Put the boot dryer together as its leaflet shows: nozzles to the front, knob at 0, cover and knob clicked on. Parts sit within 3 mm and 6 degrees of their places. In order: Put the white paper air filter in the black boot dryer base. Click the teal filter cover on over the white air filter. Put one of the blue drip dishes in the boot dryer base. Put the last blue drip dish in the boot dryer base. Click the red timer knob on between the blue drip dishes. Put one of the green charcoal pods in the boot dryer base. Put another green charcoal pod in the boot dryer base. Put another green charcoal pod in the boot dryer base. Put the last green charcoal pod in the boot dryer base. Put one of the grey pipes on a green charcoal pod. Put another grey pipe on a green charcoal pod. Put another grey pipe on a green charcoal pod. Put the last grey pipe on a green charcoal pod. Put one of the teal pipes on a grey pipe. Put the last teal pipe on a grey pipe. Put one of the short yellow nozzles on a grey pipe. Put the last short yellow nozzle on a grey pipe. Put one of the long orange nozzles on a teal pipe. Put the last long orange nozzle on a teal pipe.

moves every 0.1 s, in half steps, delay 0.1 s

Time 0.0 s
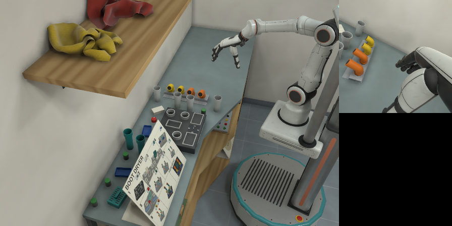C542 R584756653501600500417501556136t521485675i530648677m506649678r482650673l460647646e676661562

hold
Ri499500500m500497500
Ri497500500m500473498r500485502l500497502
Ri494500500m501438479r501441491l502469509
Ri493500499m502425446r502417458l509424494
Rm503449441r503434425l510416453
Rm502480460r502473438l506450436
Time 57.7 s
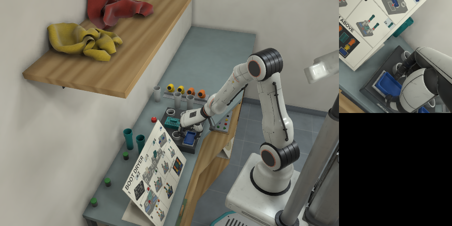C542 R523800537503599511402501518027t521534676i522600678m509564589r485561579l469560572e583649481

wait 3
R501498498
R499498497
hold
R501500498
hold
Rt502516497i502484497
Rt501507499i501493499
Rt500499500i500501500
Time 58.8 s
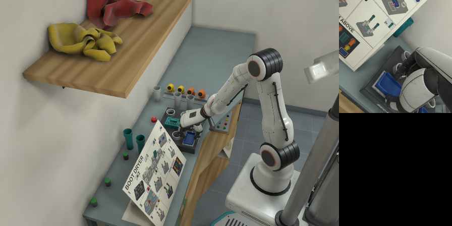C542 R523800537503599511402501518028t521533676i522600678m509564589r485561579l469560572e583649481

hold
Rt500499500i500501500
Rt500498500i500502500
Rt500497500i500503500
hold
Rt500498500m500498507r500499502l500500503
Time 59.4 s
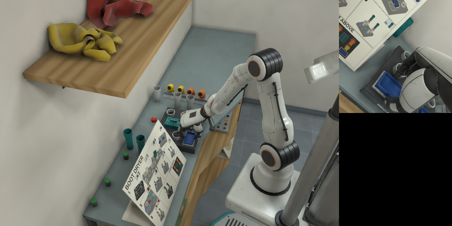C542 R523801537503599511402501518033t521529676i522604678m509564589r485561579l469560572e583649481

Ri500501500m500499508r501497509l501497507
Rt500499500m500500508r500498506l502495506
R501484498500502500500t500497500i500503500m500500508r501496506l501498506
R500464500500504500500m499499507r500498505l500501504
R496438503499512502500m499499505l500501504
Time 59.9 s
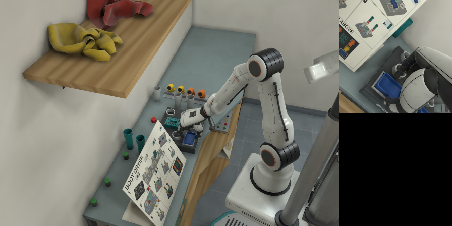C542 R523797537503599511402501519037t521526676i522607678m509563602r486556590l469556582e584647479

R495420506499522502500m500499503r500500503
R486414513499526502500r500501502l501499501
R477426522499524502500r500501502l501499501
R468436531497524501500t500503500i500498500
R462452539497522501500t500505500i500495500
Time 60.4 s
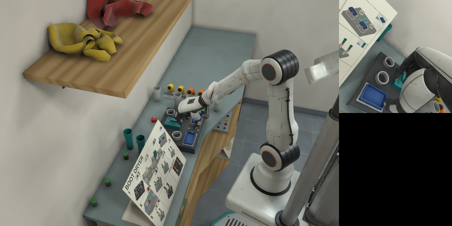C542 R518777542503600509408500540037t521526676i522607678m509561605r486557593l470556584e590642466

R454466546499522502500
R449478550499522502500t500504500i500495500
R449490550499522502500
R450500548498522504500t500499500i499499500
R453504547500522504500t501502500i500497500
